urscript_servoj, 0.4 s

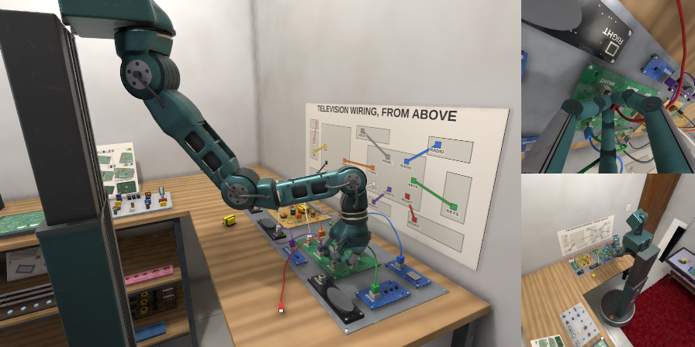R joints 33 31 73 -10 -95 -121, 503 -213 851, 4 46 -89, 4 89 46, 2, tips 0 -2 151, 11 6 151, -11 6 151. Torso joints 709. Base. Camera 53 -727 1294, 39 87 -28, 90 -42 -5
servoj([0.5810, 0.5372, 1.2701, -0.1659, -1.6607, -2.1184])
rq_move(252)
set_thumb([0.000, -0.002, 0.151])
set_index([0.011, 0.006, 0.151])
set_middle([-0.011, 0.006, 0.151])
set_torso([0.709])
set_base([0.000, 0.000, 0.0000])

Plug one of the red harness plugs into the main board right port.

servoj([0.5863, 0.5429, 1.2349, -0.1570, -1.6410, -2.1078])
rq_move(219)
set_thumb([0.000, 0.003, 0.147])
set_index([-0.024, -0.011, 0.121])
set_middle([0.024, -0.012, 0.121])
set_base([0.000, 0.000, -0.0001])
